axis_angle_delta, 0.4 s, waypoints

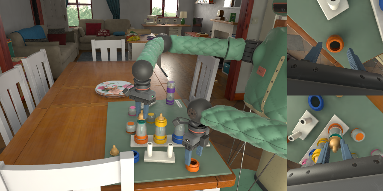R 808 62 935, 0 0 -100, 69 -72 0, 28. L 638 266 841, 0 0 -100, -83 -55 0, 69. Base. Camera 958 870 1393, -17 -90 -40, -98 19 1

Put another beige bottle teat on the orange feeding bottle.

right position: 0.0 0.0 -0.7; gripper: 2.4
left position: 0.0 0.0 -1.1
base: 0.0 0.0 0.0
